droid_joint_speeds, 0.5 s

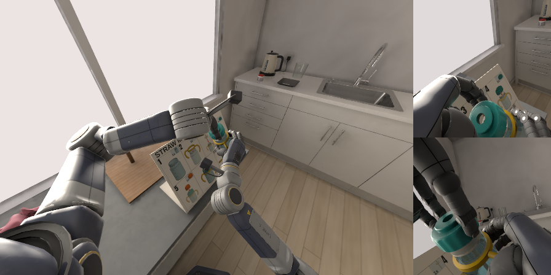R joints 3 22 -55 110 -57 -66 106, 531 18 263, 83 43 -35, 56 -62 55, 53, tips 15 13 124, 21 82 125, 4 82 125, -12 80 121, -27 78 109. L joints 27 90 -65 113 45 -101 106, 510 49 327, 36 -36 -86, -87 -46 -16, 53, tips 15 -12 125, 24 -80 125, 6 -80 125, -10 -42 56, -22 -41 51. Torso joints 534. Base. Head 10 40. Camera 117 15 624, 75 13 -65, 17 -99 0

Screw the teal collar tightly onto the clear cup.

[0.00, 0.00, 0.00, 0.00, 0.00, 0.00, 0.00, 0.60, 0.000, 0.000, 0.000, 0.000, 0.000, 0.000, 0.000, 0.000, 0.000, 0.000, 0.000, 0.000, 0.000, 0.000, 0.000, -0.04, -0.04, -0.10, 0.00, -0.11, 0.02, 0.05, 0.60, 0.000, 0.000, 0.000, 0.000, 0.000, 0.000, 0.000, 0.000, 0.000, 0.000, 0.000, 0.000, 0.000, 0.000, 0.000, 0.000, 0.000, 0.000, 0.000, 0.00, 0.00]
